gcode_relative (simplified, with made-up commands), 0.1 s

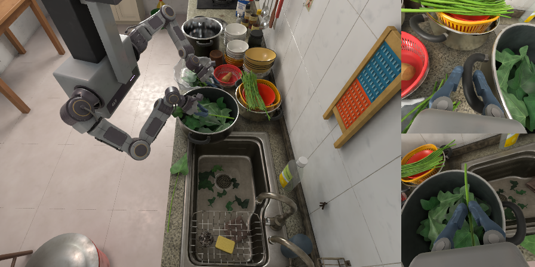R 434 58 195, 75 23 -63, 30 -95 1, 3. L 416 340 112, 81 -12 -57, -15 -99 0, 18. Base. Camera 610 -577 977, -17 54 -82, 95 30 0

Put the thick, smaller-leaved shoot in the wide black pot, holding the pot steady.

T1 G91 G1 X-1.9 Y15.6 Z-9.2 A-0.6 B1.2 C1.5 S5.4
T2 G91 G1 X0.0 Y0.0 Z0.0 A0.0 B0.0 C0.0 S9.0
